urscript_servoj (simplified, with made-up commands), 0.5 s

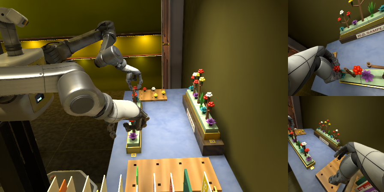R joints 120 101 -118 114 127 -39 1, 569 -386 230, -6 33 -94, 91 40 8, 69, tips 12 9 134, 26 93 136, 7 93 135, -11 43 71. L joints 96 59 -93 135 63 -93 128, 569 158 141, -1 1 -100, -87 -50 0, 20, tips 16 -33 134, 25 -68 135, 7 -69 136, -11 -44 65. Torso joints 628. Base. Camera 640 -918 586, -2 91 -42, 100 0 -5
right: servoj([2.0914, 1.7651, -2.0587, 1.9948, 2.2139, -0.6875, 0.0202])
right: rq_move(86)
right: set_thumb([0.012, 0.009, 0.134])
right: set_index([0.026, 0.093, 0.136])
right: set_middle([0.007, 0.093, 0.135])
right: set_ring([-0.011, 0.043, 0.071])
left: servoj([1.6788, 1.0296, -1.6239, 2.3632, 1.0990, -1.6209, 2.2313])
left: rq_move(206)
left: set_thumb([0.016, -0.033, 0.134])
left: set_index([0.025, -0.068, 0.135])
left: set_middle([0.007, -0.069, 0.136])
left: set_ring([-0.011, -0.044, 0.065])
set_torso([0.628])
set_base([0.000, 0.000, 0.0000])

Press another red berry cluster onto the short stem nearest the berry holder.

right: set_thumb([0.011, 0.008, 0.134])
right: set_ring([-0.011, 0.044, 0.071])
left: servoj([1.6712, 1.0303, -1.6279, 2.3665, 1.0887, -1.6202, 2.2350])
left: rq_move(246)
left: set_thumb([0.018, -0.047, 0.130])
left: set_index([0.024, -0.062, 0.133])
left: set_middle([0.007, -0.062, 0.133])
left: set_ring([-0.011, -0.044, 0.064])
set_base([0.000, 0.000, 0.0004])
